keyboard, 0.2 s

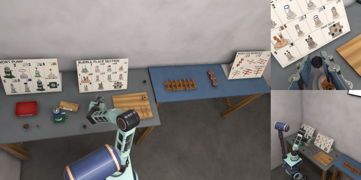R -22 1390 673, 10 62 78, 99 0 -12, 25. Base. Camera 1598, 16 86 48, 98 -18 0

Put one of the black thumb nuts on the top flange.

> f3 j1 x9
